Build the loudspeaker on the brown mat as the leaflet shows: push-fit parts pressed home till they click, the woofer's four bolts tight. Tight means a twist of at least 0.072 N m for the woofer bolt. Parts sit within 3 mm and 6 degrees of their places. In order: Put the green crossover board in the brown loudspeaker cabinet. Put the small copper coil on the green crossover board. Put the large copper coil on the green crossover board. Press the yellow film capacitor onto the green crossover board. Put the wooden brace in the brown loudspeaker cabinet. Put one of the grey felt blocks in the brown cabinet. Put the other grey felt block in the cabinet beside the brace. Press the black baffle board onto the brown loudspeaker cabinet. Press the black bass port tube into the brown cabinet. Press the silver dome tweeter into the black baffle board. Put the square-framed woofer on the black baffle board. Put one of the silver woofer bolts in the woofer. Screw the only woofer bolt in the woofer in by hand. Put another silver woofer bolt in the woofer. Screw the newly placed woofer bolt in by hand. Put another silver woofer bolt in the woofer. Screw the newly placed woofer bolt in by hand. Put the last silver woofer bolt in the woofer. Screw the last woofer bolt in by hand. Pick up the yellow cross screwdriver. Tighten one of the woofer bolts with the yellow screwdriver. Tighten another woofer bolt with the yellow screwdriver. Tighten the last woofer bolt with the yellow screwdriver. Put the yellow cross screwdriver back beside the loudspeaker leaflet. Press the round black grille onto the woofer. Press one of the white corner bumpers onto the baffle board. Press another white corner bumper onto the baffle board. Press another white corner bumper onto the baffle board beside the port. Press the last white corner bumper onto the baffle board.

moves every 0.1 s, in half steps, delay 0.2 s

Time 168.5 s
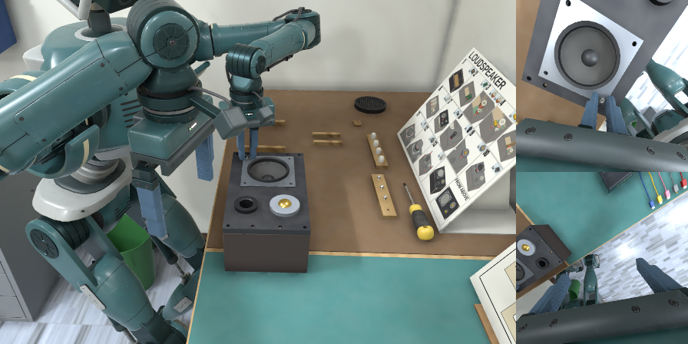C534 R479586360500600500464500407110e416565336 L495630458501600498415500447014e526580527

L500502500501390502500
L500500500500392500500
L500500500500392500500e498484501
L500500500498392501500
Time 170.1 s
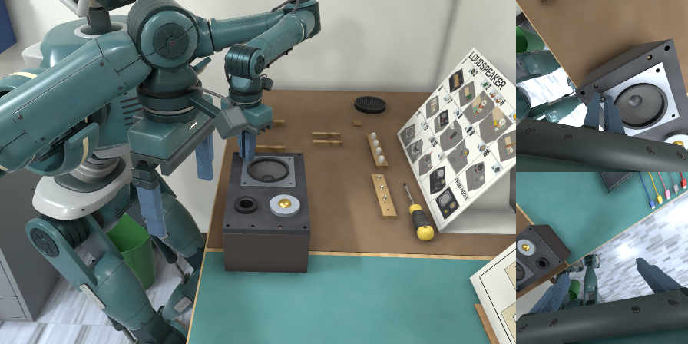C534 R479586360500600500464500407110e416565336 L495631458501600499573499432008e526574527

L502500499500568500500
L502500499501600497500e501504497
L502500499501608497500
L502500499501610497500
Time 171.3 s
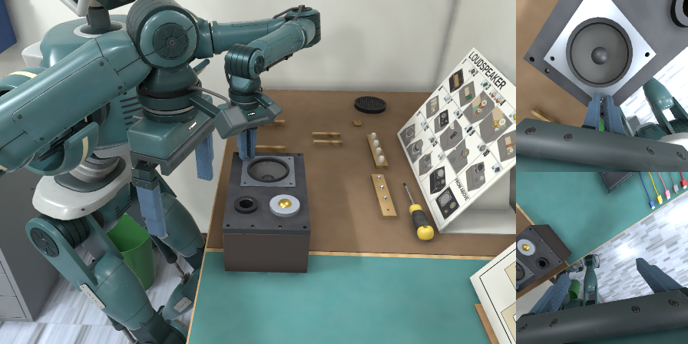C534 R479586360500600500464500407110e416565336 L495631458501600499405500470008e527580526

L502500499501610497500e501502502
L502498499501610497500
L502498499502608499500
L502498499500610500500
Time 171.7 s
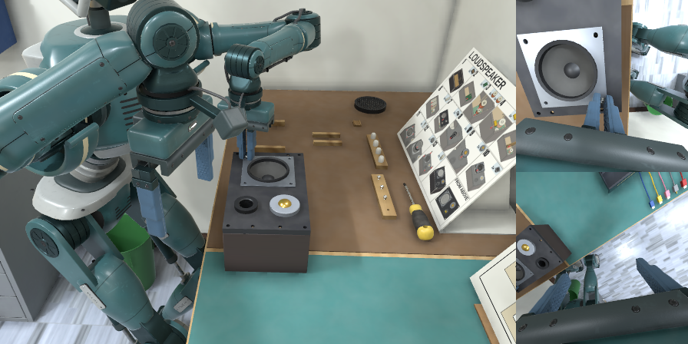C534 R479586360500600500464500407110e416565336 L495631458501600499413501550008e527582526

L502498499499610498500
L502498499499608498500
L502498499501610497500e501502497
L502498499501610497500
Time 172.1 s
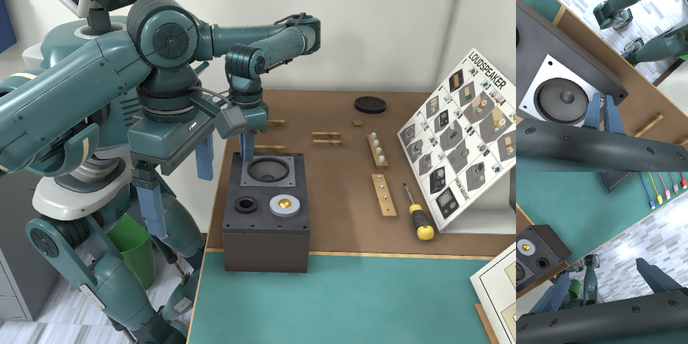C534 R479586360500600500464500407110e416565336 L495631458500600499477501597008e527585526

L502498499499608498500
L502498499499608498500
L502498499499610498500
L502498499501610497500
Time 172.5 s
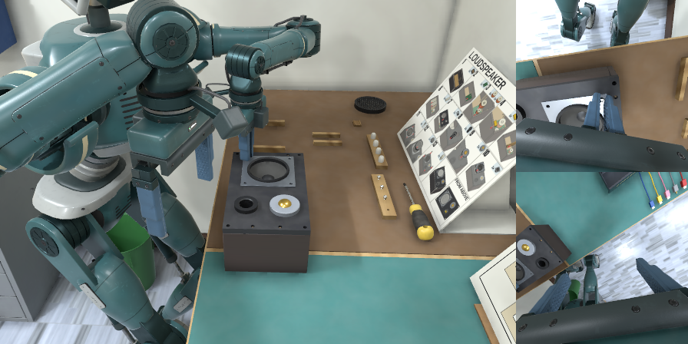C534 R479586360500600500464500407110e416564336 L495631458500600499556501583008e527586526

L502498499501610497500
L502498499501610497500e501500497
L502498499499610498500
L502498499499584498500
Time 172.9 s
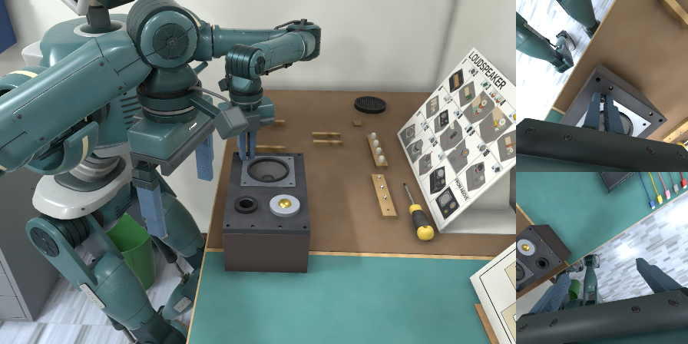C534 R479586360500600500464500407110e416565336 L495631459500600500599500515008e527588525

L502498499499542498500
L502498499499488498515
L502498499500432500506
L500498500500400500500
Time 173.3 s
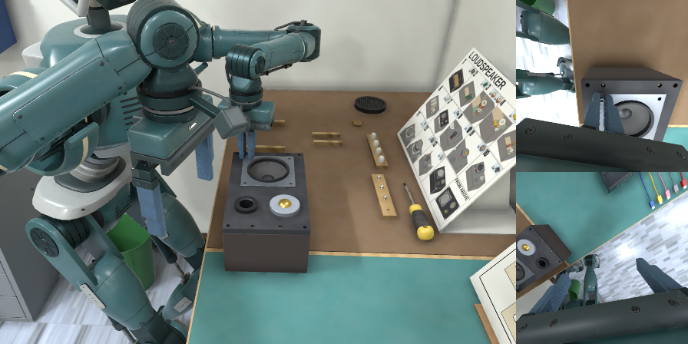C534 R479586360500600500464500407110e416565336 L495631458500600499598499483011e527588525

L499500498500390500500e498484501
L499502498498390501500
L500500500499390503500
L499500503499392503500
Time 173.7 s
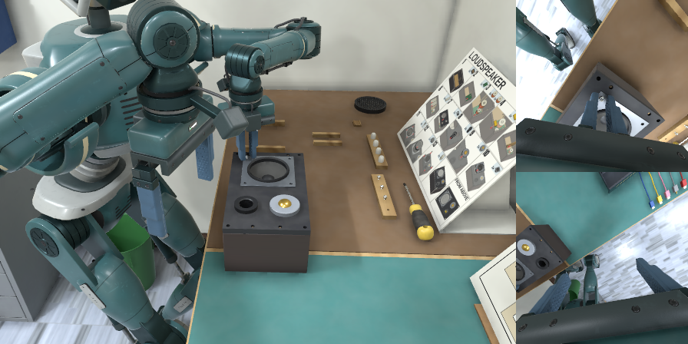C534 R479586360500600500464500407110e416565336 L495631458501600499575500566014e527586525

L500500500499392503500
L500500500498390501500
L500500500500390500500
L500500500501392502500e500488500
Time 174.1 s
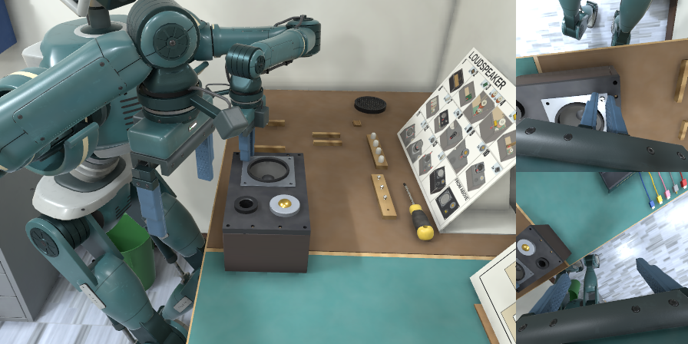C534 R479586360500600500464500407110e416565336 L495631458501600499513501599014e527585526

L500500500499390503500
L500500500498390501500
L500500500498390501500
L500500500498390501500
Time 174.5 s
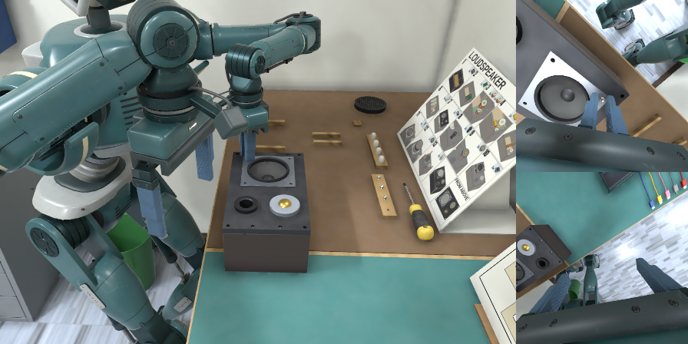C534 R479586360500600500464500407110e416565336 L495631458501600499437501577014e527583526

L500500500499390503500e497488499
L500500500499390503500
L500500500500390500500
L500500500500392500500
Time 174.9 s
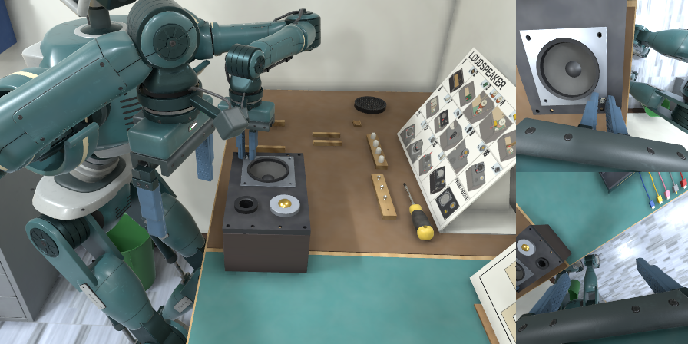C534 R479586360499600500464500407110e416565336 L495631458501600499400501506014e527581526

L500500500499392503500e497488499
L500500500499392503500
L500500500500390500500
L500500500500390500500
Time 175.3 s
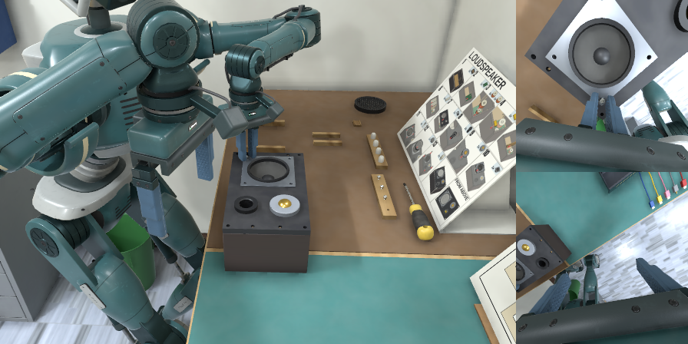C534 R479586360500600500464500407110e416565336 L495631458501600499435500424014e526579526

L500500500498392501500e497484504
L500500500498390501500
L500498500499392503500
L500498500499390503500
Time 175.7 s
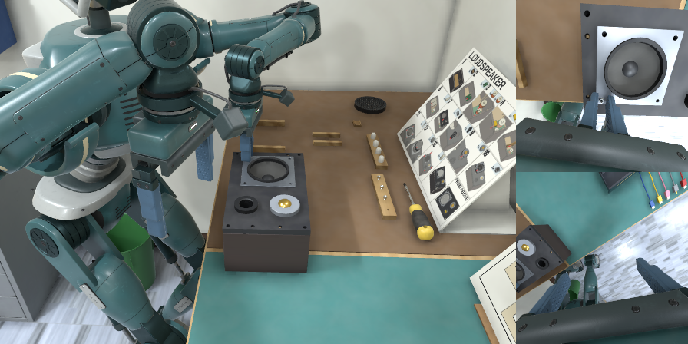C534 R479586360499600500464500407110e416565336 L495631458501600499501499400014e526576527

L500500500501390502500
L500500500500414500500
L500500500500460500500
hold
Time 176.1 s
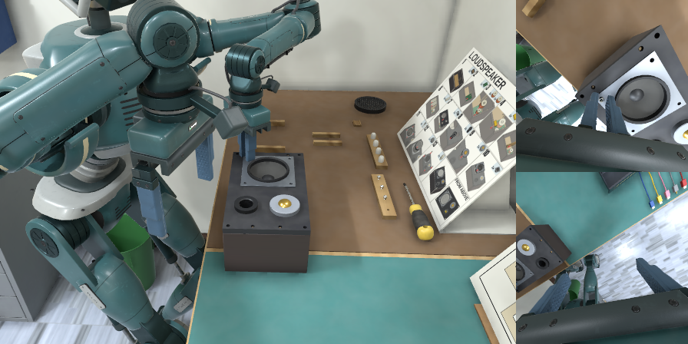C534 R479586360500600500464500407110e416565336 L495631458501600499569499428014e526574526

hold
L500500500500500500486
hold
hold
hold
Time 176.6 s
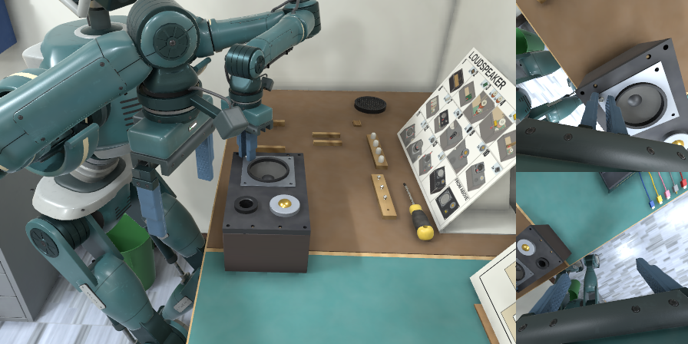C534 R479586360500600500464500407110e416565336 L495631458501600500573499431009e526574527

L502500499500508500500
L502500499500546500500
L502500499500586500500
L502500499499604498500e500504500
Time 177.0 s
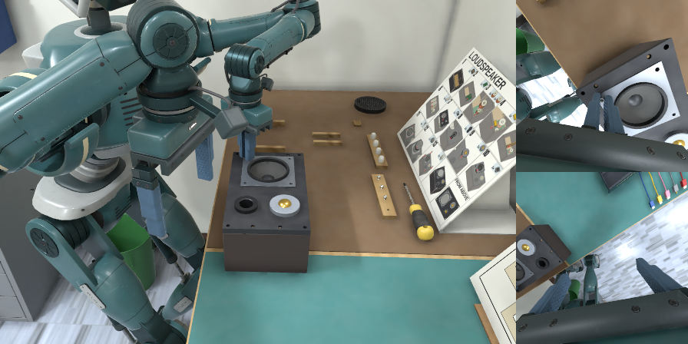C534 R479586360500600500464500407110e416565336 L495631458501600500568499426008e526575527

L502500499499608498500
L502500499501608497500
L502500499501610497500
L502500499499610498500
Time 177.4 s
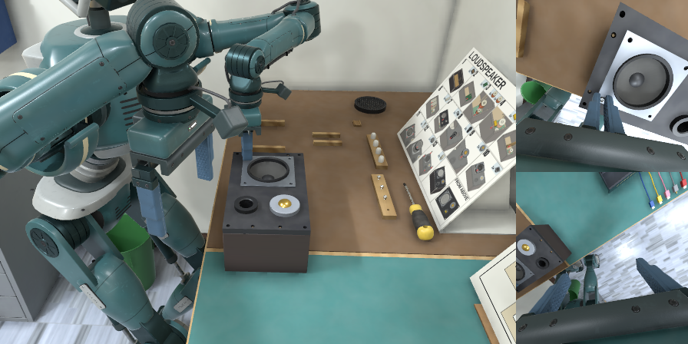C534 R479586360500600500464500407110e416565336 L495631458500600499497499400008e526577526

L502500499500608500500
L502500499502610499500
L502500499501610497500e501504497
L502500499499608498500
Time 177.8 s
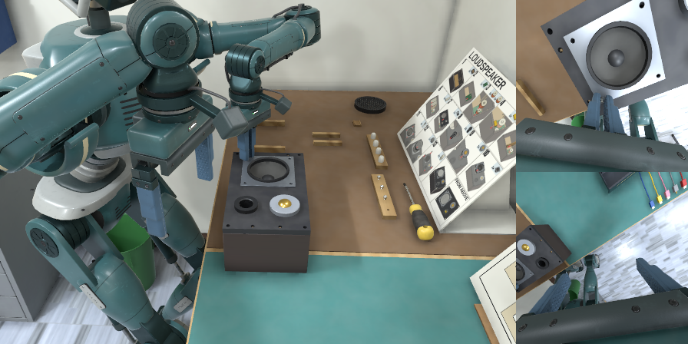C534 R479586360500600500464500407110e416565336 L495631458500600500424500435008e527580526

L502500499499608498500
L502500499499610498500
L502500499501610497500
L502500499501608497500
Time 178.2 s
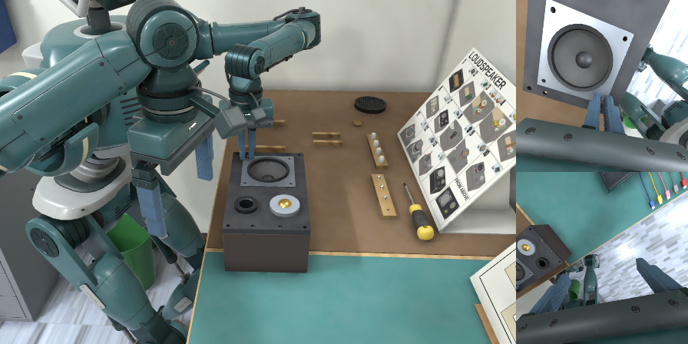C534 R479586360500600500464500407110e416565336 L495631458501600499402501521008e527582526

L502500499501610497500e501500502
L502500499500610500500
L502500499500608500500
L502500499501610497500
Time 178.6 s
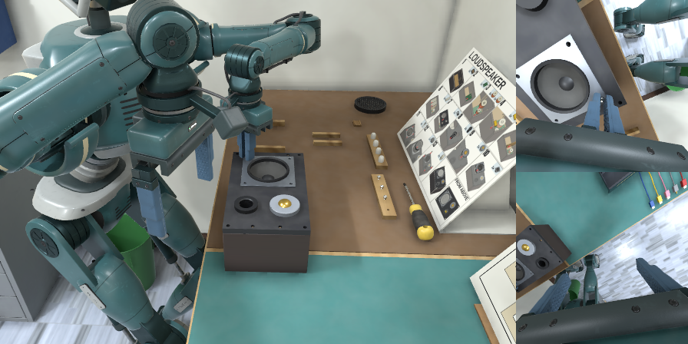C534 R479586360500600500464500407110e416565336 L495631458501600500440501580008e527583526

L502500499501610497500
L502500499499610498500
L502500499499608498500e499504498
L502500499501608497500
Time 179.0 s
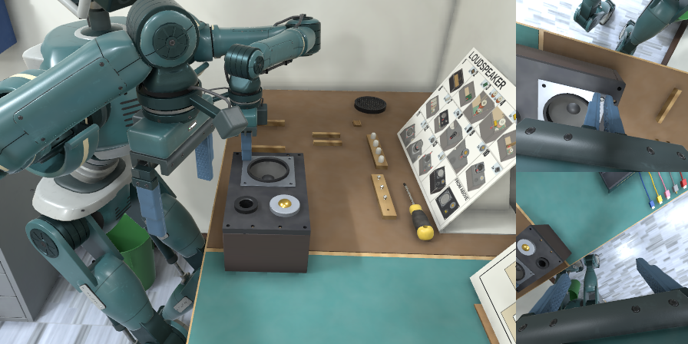C534 R479586360500600500464500407110e416565336 L495631458501600500518500598008e527586525

L502500499501610497500
L502500499502610499500
L502500499502610499500
L502498499499608498500
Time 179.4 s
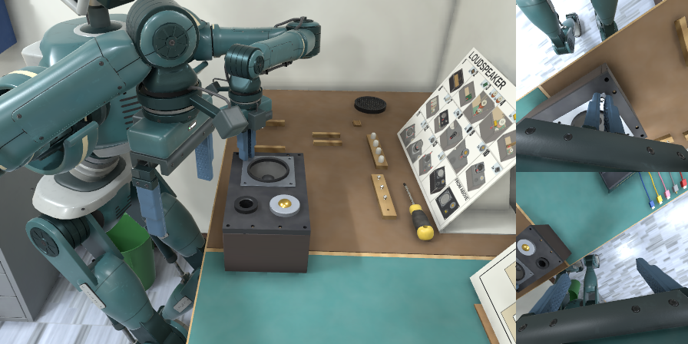C534 R479586360500600500464500407110e416565336 L495631458501600499585500553008e527587525

L502498499499600498500
L502498499499564498500
L502498499499516498514e499492498
L502498499500458500505
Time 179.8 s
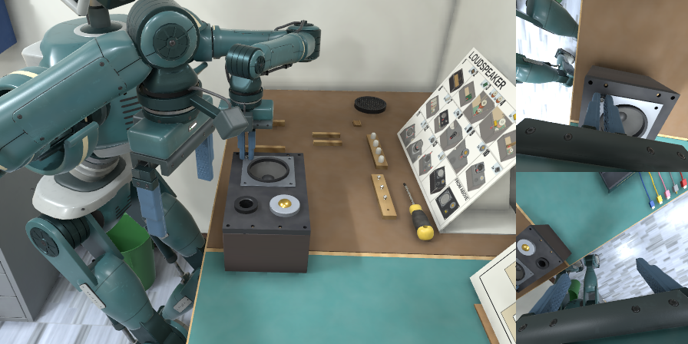C534 R479586360500600500464500407110e416564336 L495631458500600499598500481008e527589525

L500500500500412500500
L500500500500394500500
L500500500498392501500
L500500500498390501500
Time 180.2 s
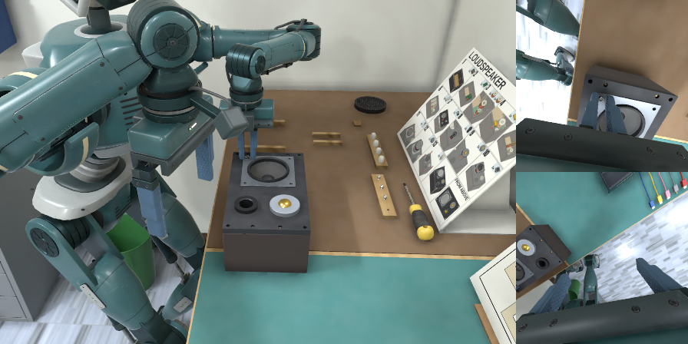C534 R479586360500600500464500407110e416565336 L495631458501600499598499520013e527587525

L500500500499390503500e499488503
L497500499499390503500
L500500500500392500500
L500500500501392502500
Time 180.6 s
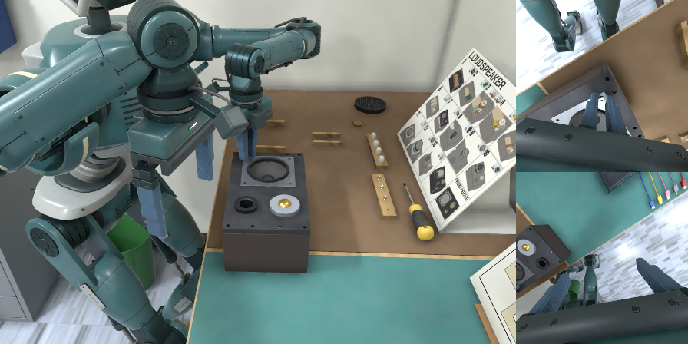C534 R479586360500600500464500407110e416565336 L495631458501600499552500586013e527585525

L500500500499390503500
L500500500498390501500
L500500500500390500500e500486500
L500500500500390500500
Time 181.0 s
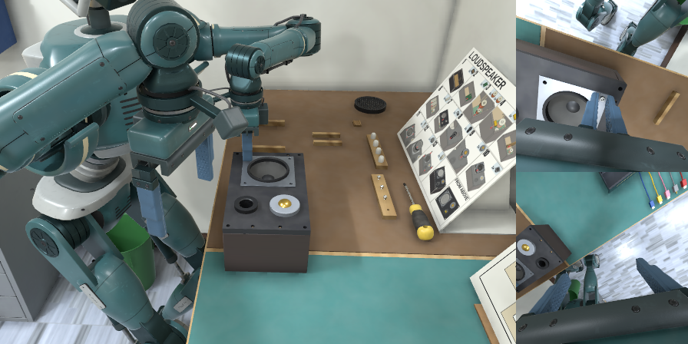C534 R479586360500600500464500407110e416565336 L495631458501600499463501593013e527584525

L500500500498390501500
L498502501498390501500
L500500500498392501500e498490501
L500500500498392501500
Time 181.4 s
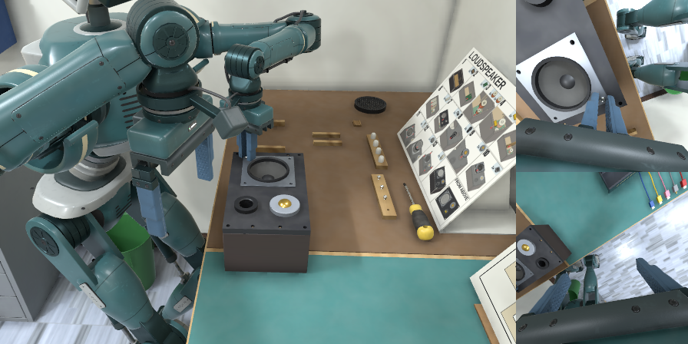C534 R479586360500600500464500407110e416564336 L495631458501600499411501545013e527582526

L500498500498390501500
L500500500501390502500e499486498
L500500500501390502500
L500500500498390501500
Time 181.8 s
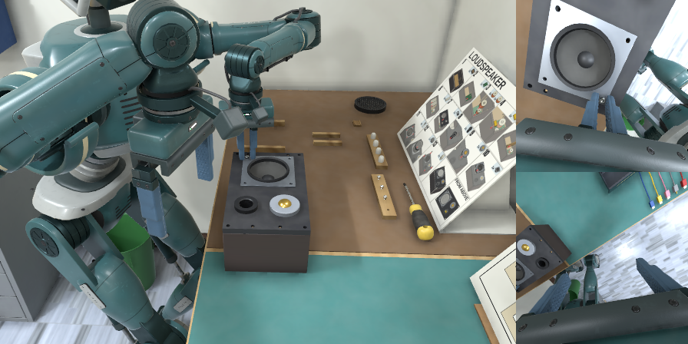C534 R479586360500600500464500407110e416564336 L495631458501600499406501466013e527580526

L500500500498390501500
L500500500500392500500
L500500500501390502500e498486501
L500500500498390501500
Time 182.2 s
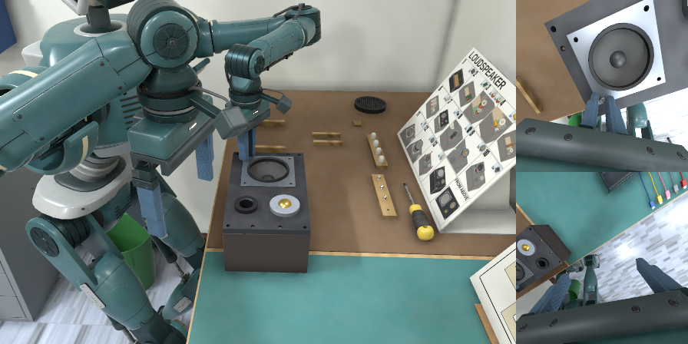C534 R479586360500600500464500407110e416564336 L495631458501600499461500408013e526578526

L500500500498390501500
L500500500498390501500
L500500500501398502500
L500500500501436502500
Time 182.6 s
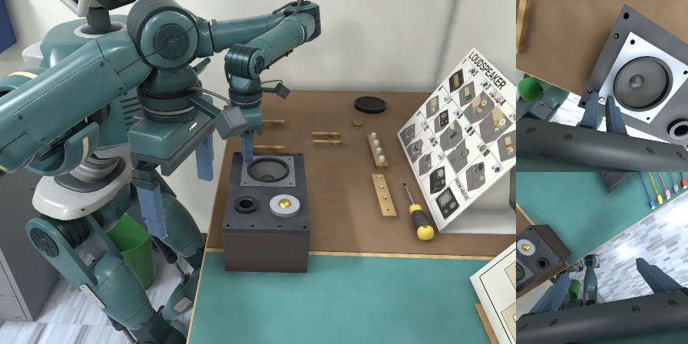C534 R479586360500600500464500407110e416565336 L495631458501600499550499414013e526575527

L500500500500478500500
hold
hold
L500500500500500500487
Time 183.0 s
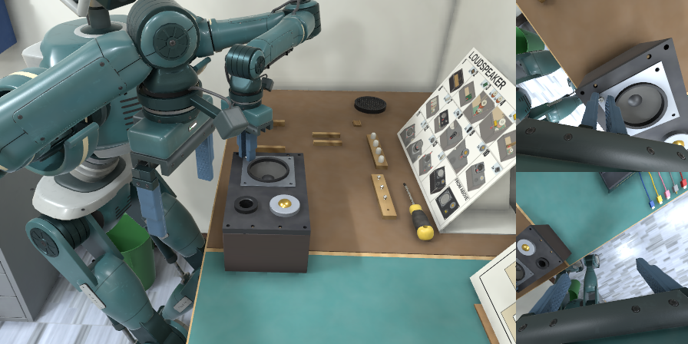C534 R479586360500600500464500407110e416565336 L495631458501600499573499432013e526575526

hold
hold
hold
L502500499500508500500
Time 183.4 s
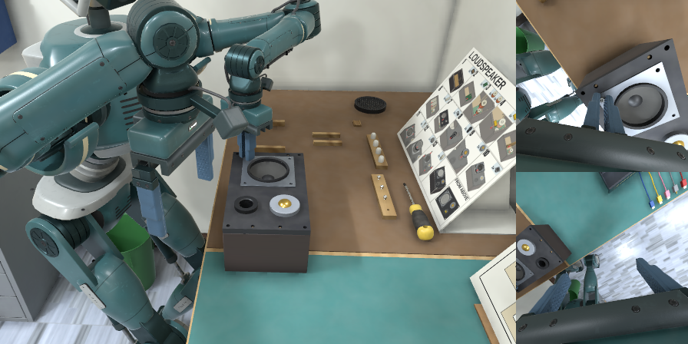C534 R479586360500600500464500407110e416565336 L495631458501600499573499432008e526575526

L502500499500546500500e499500498
L502500499500586500500
L502500499499606498500
L502500499499610498500
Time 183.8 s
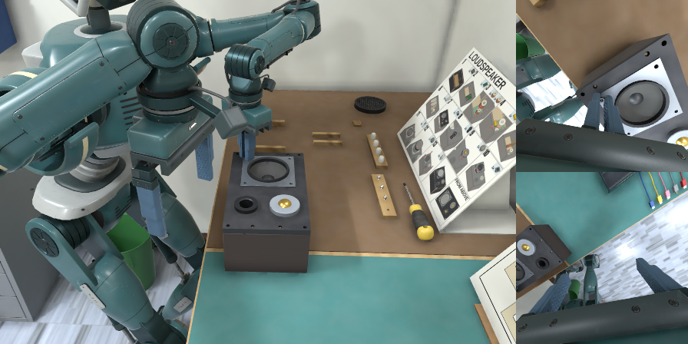C534 R479586360500600500464500407110e416565336 L495631458500600500555499416008e526575527

L502500499499610498500
L502500499499608498500e499504498
L502500499501610497500
L502500499501610497500
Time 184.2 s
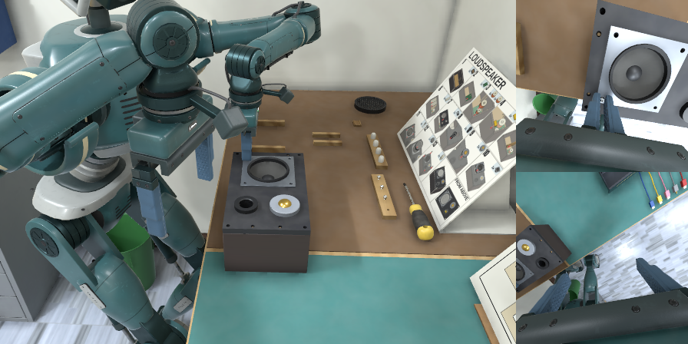C534 R479586360500600500464500407110e416565336 L495631458500600499476499403008e526578527

L502500499499610498500
L502500499499608498500
L502498499499608498500
L502498499501610497500
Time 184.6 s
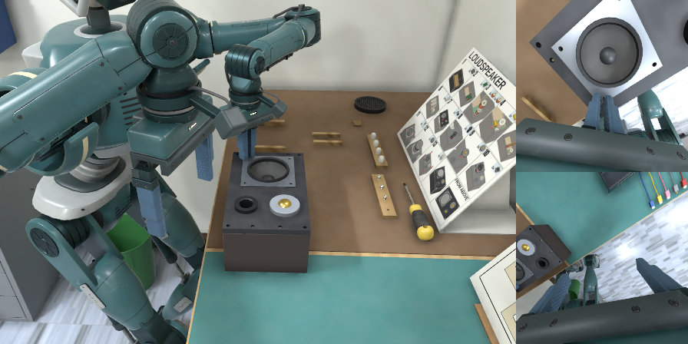C534 R479586360500600500464500407110e416565336 L495631458500600499408500461008e527580526

L502498499501610497500
L502498499499608498500e499504498
L502498499500608500500
L502498499499610498500
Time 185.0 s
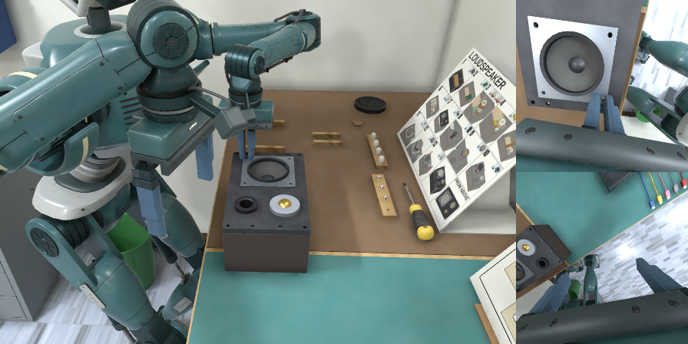C534 R479586360500600500464500407110e416565336 L495631458501600499405501531008e527582526

L502498499501610497500
L502498499501608497500
L502498499499610498500
L502498499499610498500e499504498
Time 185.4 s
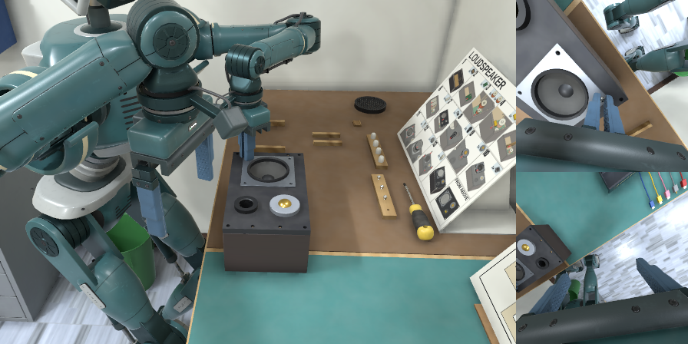C534 R479586360500600500464500407110e416564336 L495631458501600500458501591008e527585525

L502498499501610497500
L502498499501608497500
L502498499501610497500
L502498499499610498500
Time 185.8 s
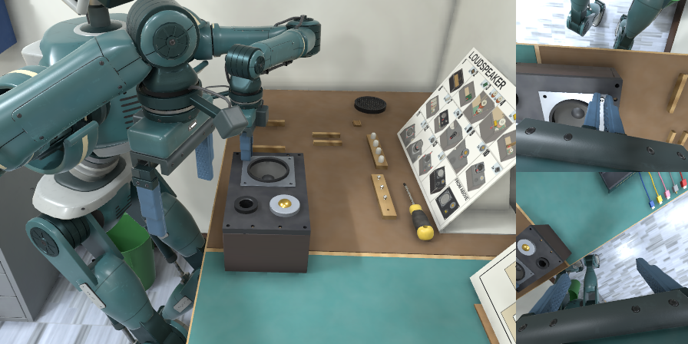C534 R479586360500600500464500407110e416564336 L495631458501600499538500592008e527586525

L502498499499610498500
L502498499501608497500
L502498499501610497500e500500496
L502498499501602497500
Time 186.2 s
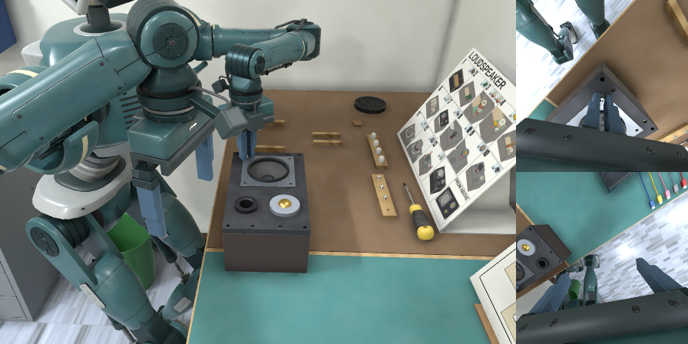C534 R479586360500600500464500407110e416564336 L495631458500600499597500525008e527588525

L502498499499564498500
hold
hold
hold
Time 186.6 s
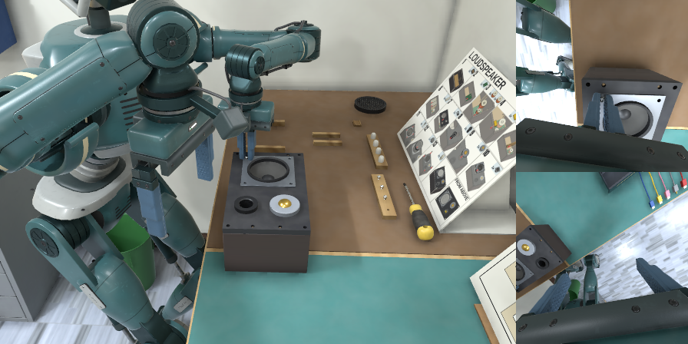C534 R479586360500600500464500407110e416565336 L495631458500600499597499476008e527589525

L502498499500500500514
L502498499500500500506
hold
hold
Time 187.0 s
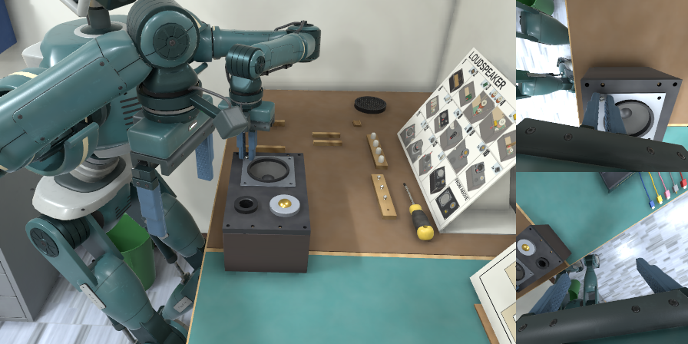C534 R479586360500600500464500407110e416565336 L495631458500600499597499476020e527589525

hold
hold
L500490500
L500470500
L513464500
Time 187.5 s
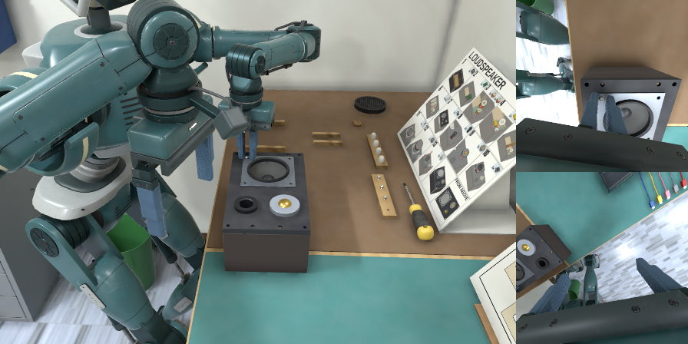C534 R479586360500600500464500407110e416565336 L495630458501600499597499476014e527588525

L537474503
L549488506
L544496504e500512518
L529500502e499532503
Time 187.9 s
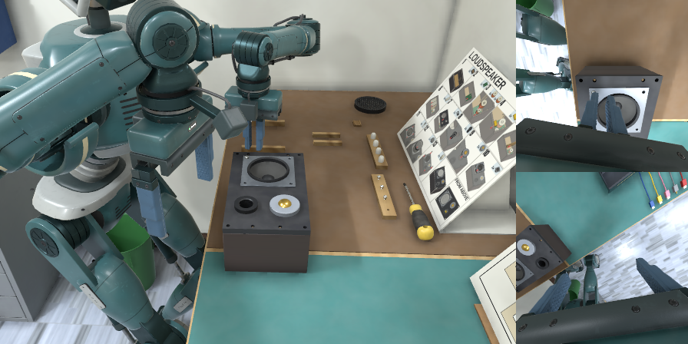C534 R479586360500600500464500407110e416565336 L501624459500600499597500476014e527586528

hold
hold
L500500500
hold
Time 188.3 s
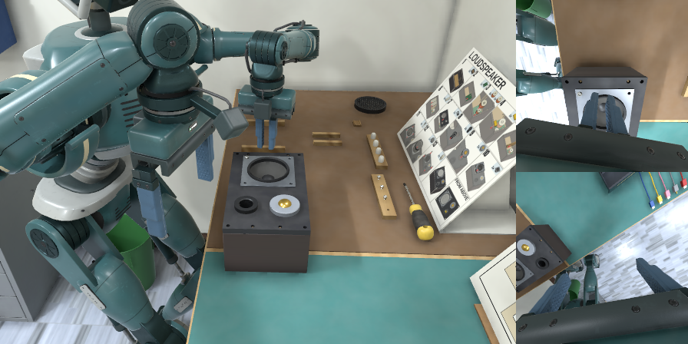C534 R479586360499600500464500407110e416565336 L505624459500600499597500476014e527590528

B504499500
B515495500
B527492500
B531491500
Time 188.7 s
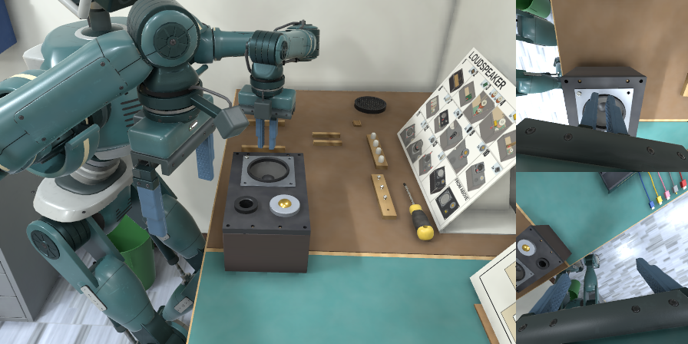C534 R480585359500600500464500407110e418565335 L507624458501600499597499476014e529590527

B524493500
hold
hold
hold
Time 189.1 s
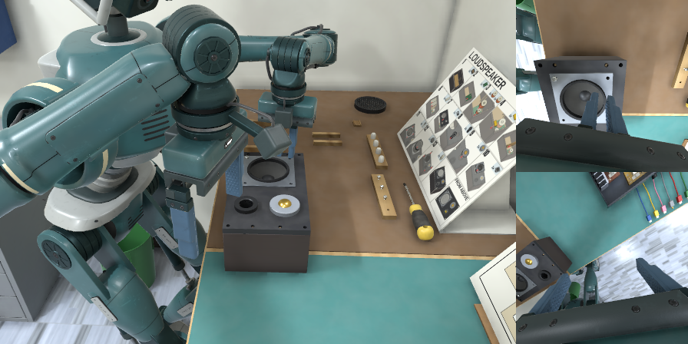C534 R490586352499600500464500407110e427565328 L516625451500600499597500476014e537590520

hold
hold
hold
L512504501500476500506e499478512
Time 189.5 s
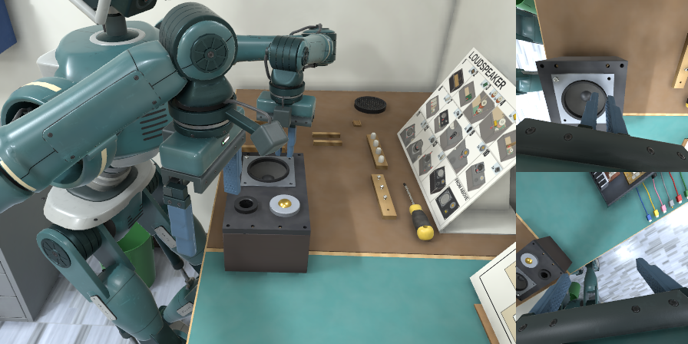C534 R489586353500600500464500407110e426565329 L515624452500600499597499476014e536590521

L528508502500448500500e496472520
L541508503500424500500
L550510503499408503500
L553512504498402501500
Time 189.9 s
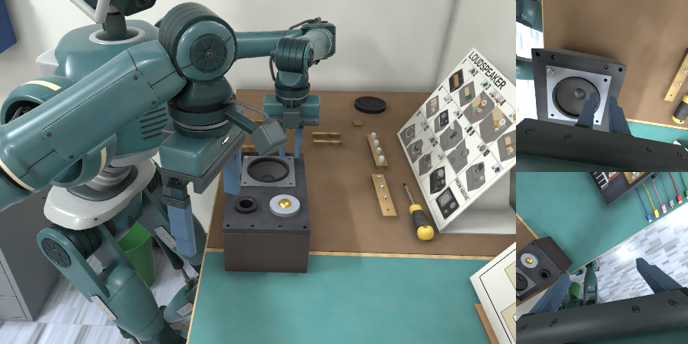C534 R489586353500600500464500407110e426565329 L521626452501600500598500519020e536586524

L554514506500400500500
L553512504501400502500
L553512504500402500500
L551512505500402500500
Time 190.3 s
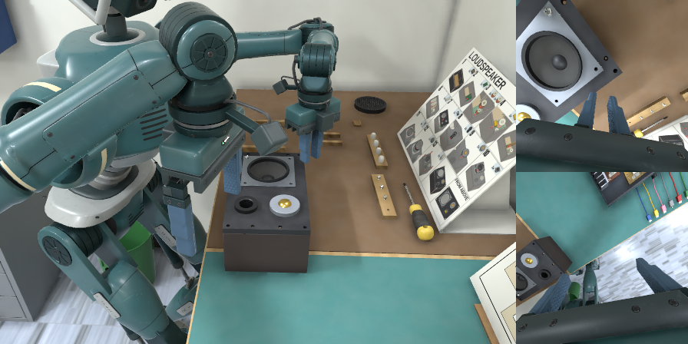C534 R489586353500600500464500407110e426565329 L533629453500600500558500581020e535588527

L550512503500400500500
L552514502500400500500e501498502
L553514504498402501500
L553512504498402501500
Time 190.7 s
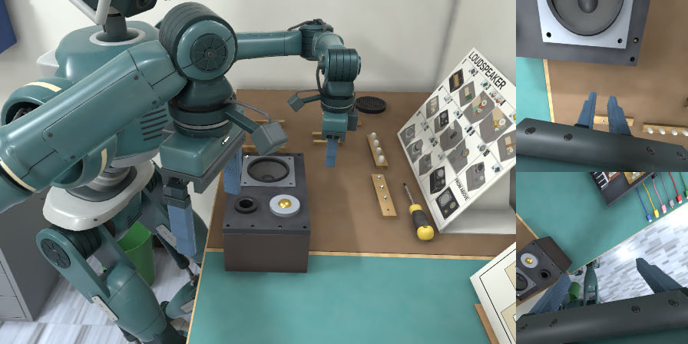C534 R489586353500600500464500407110e426565329 L544632454500600500487500599020e535588527

L553512504500402500500
L553512504500400500500
L551512505500400500500
L550512503500402500500
